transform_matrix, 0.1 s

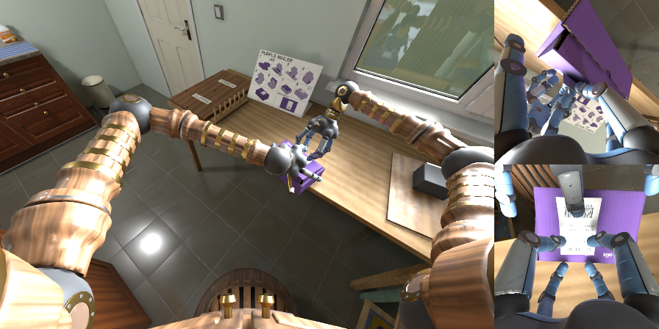R 668 -279 927, -31 37 -88, 94 -1 -33, 63, tips 0 -41 179, 41 0 179, -3 42 179, -44 3 180. L 603 -203 952, 57 -41 -71, -46 55 -69, 16, tips 0 8 179, 124 0 174, 0 -28 179, -116 0 177. Base. Head 0 52. Camera 112 -2 1558, 61 0 -79, 0 -100 0
right matrix: 0.133 0.943 -0.306 0.668 0.931 -0.013 0.365 -0.279 0.341 -0.334 -0.879 0.927; gripper: 0.063; thumb: 0.000 -0.041 0.179; index: 0.041 0.000 0.179; middle: -0.003 0.042 0.179; ring: -0.044 0.003 0.180
left matrix: -0.676 -0.464 0.572 0.603 -0.726 0.549 -0.413 -0.203 -0.123 -0.695 -0.709 0.952; gripper: 0.016; thumb: 0.000 0.008 0.179; index: 0.124 0.000 0.174; middle: 0.000 -0.028 0.179; ring: -0.116 0.000 0.177
base: 0.000 0.000 0.000
head: -0.001 0.907

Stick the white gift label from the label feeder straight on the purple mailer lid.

right matrix: 0.136 0.939 -0.315 0.666 0.929 -0.011 0.371 -0.278 0.345 -0.343 -0.874 0.922; gripper: 0.076; thumb: 0.000 -0.041 0.178; middle: -0.005 0.054 0.183; ring: -0.052 0.003 0.182
left matrix: -0.677 -0.465 0.571 0.602 -0.726 0.550 -0.413 -0.203 -0.122 -0.694 -0.710 0.951; thumb: 0.000 0.007 0.179; index: 0.125 0.000 0.174
head: -0.003 0.907
